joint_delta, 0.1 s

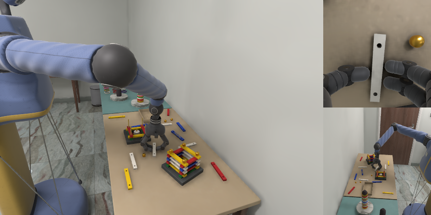R joints 97 53 -121 108 -64 -3 -17, 686 -373 4, 0 1 -100, -94 34 0, 23, tips 0 -24 158, 15 22 160, -15 22 160. Torso joints 679. Base. Camera 355 -1170 644, 38 84 -40, 92 -39 5

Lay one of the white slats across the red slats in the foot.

R498501500500503498499501t500500500i500500500m500500500 B500500500
